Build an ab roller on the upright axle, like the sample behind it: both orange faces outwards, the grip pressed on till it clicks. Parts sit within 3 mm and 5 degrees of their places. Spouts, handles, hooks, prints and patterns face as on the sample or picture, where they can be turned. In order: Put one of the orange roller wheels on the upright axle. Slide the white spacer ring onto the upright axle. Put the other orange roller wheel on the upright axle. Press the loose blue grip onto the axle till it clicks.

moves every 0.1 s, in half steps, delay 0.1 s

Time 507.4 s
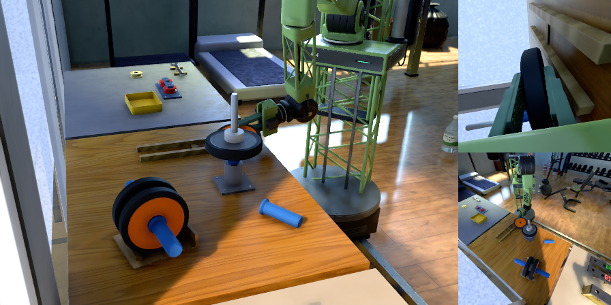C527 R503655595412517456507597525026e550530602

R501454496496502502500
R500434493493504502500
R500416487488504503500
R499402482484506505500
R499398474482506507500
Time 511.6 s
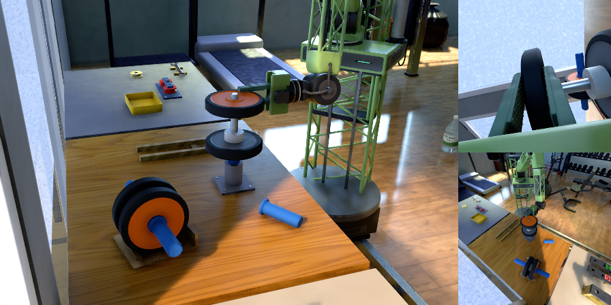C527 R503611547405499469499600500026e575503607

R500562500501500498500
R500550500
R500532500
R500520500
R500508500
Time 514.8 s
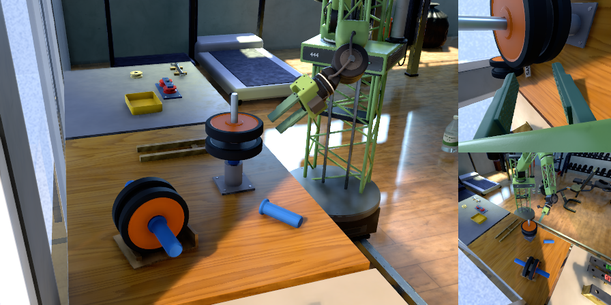C527 R528624526425562477545574550047e589494610

R514544435525492477500
R511550436524492475500
R511556436524492475500
R512560434524492475500
R513562432523490472500
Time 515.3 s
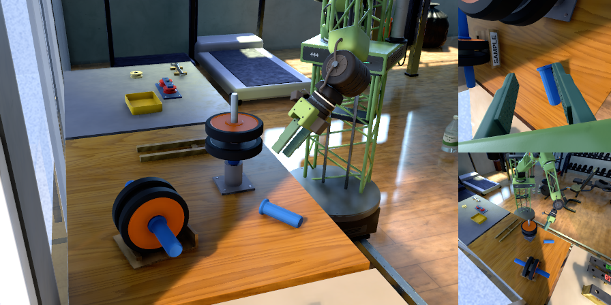C527 R531637508442581489555549568047e585509601

R511560436523490472500
R509554444521490476500
R508544456514492481500
R506528472510494487500
R502516484506496492500
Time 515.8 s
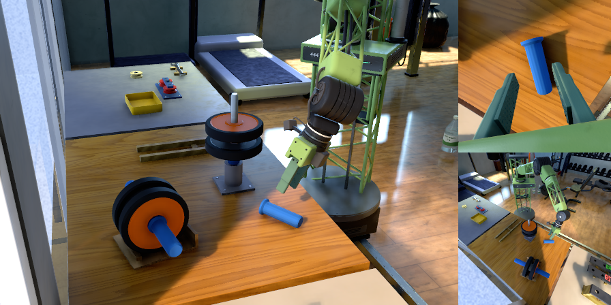C527 R534652492463593503557520580047e580539589

R502506494
hold
R500498500
hold
R500506500
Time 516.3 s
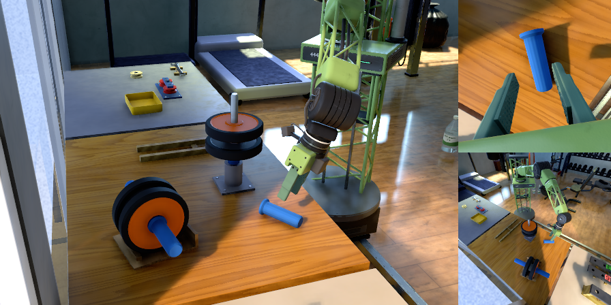C527 R535653490465594504556517581047e579541588

R499512502
R496526499
R493542500
R494552501
R494546501
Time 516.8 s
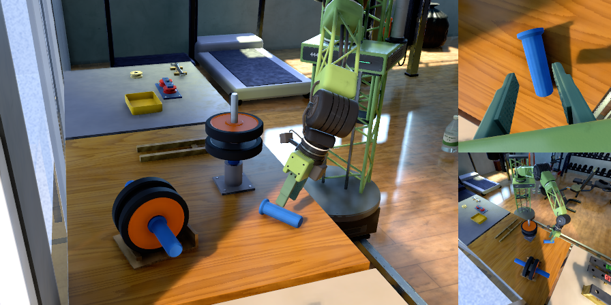C527 R534659490465594504556517581047e579545587

R496536499
R497528500
R499520502
hold
hold
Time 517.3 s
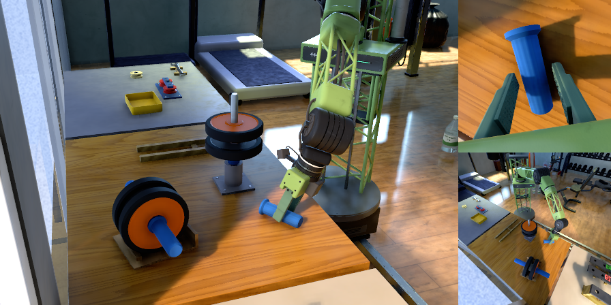C527 R533668491465594504556517581047e577552586

R500500500500500500460
R500500500500500500460
R500500500500500500460
R500500500500500500468
hold
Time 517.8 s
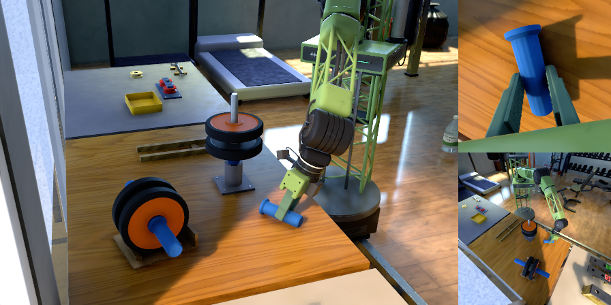C527 R533668491465594504556517581030e577552586

hold
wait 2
R501488498
R500474500
R499456502498500496500
R498444503494502491500
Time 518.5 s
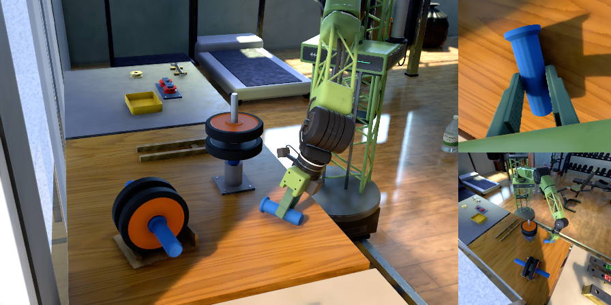C527 R533666491465594504556517581030e578550586

R492436507491502486500
R492434511486502479500
R489426514482502471500
R488416516480504467500
R485412516478504466500
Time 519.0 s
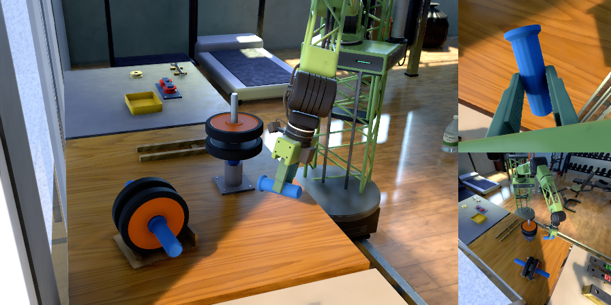C527 R531647493483598493561516578030e569527596

R487412518477504468500
R486412519477504468500
R487412520477504468500
R485414524475506466500
R482416527474506468500
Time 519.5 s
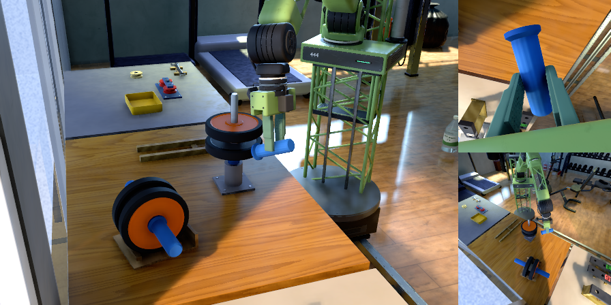C527 R527625498508596474568514572030e560509608

R480418530476506469500
R477422533476506469500
R475426536473506469500
R474430538472506471500
R473436539473508472500
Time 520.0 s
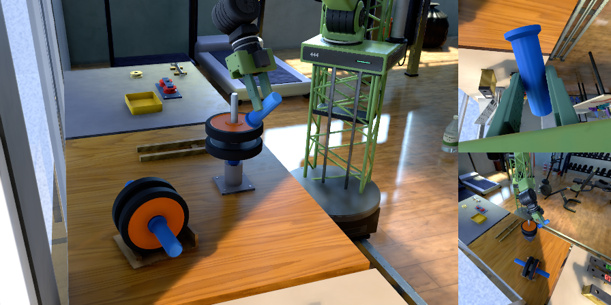C527 R521602507533580449576509565030e547491627

R471438541473508472500
R472444544472508471500
R472450544471508473500
R471458545472510474500
R471468545472510474500
